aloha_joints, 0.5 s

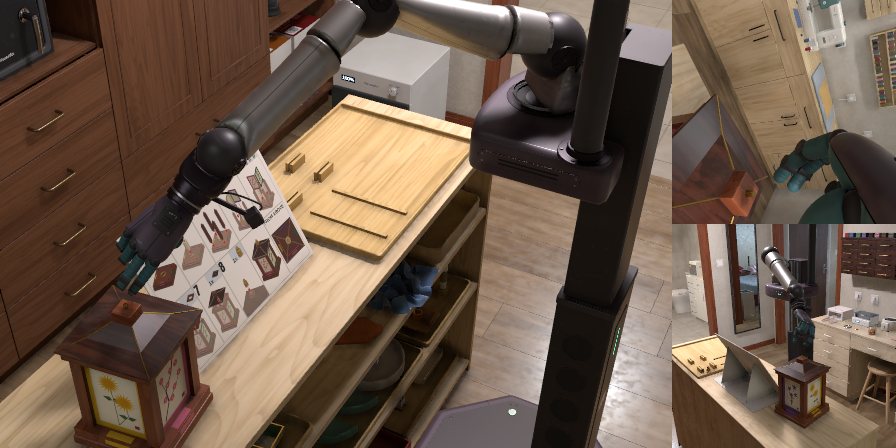R joints -41 73 39 51 -66 21 -15, 488 661 1179, 54 8 -84, -13 99 2, 50, tips 15 14 124, 24 79 126, 6 79 125, -10 40 66, -21 39 59. Torso joints 978. Base. Camera -349 1528 2148, 39 -70 -60, -87 -49 0
[-0.718, 1.266, 0.685, 0.896, -1.151, 0.361, -0.264, 0.52, 0.015, 0.014, 0.124, 0.024, 0.079, 0.126, 0.006, 0.079, 0.125, -0.010, 0.040, 0.066, -0.021, 0.039, 0.059, 0.978, 0.000, 0.000, 0.000]

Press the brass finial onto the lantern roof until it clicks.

[-0.751, 0.904, 0.159, 1.365, -1.253, -0.010, 0.395, 0.52, 0.015, 0.014, 0.124, 0.024, 0.079, 0.126, 0.006, 0.079, 0.125, -0.010, 0.040, 0.065, -0.021, 0.039, 0.059, 0.978, 0.000, 0.000, 0.000]
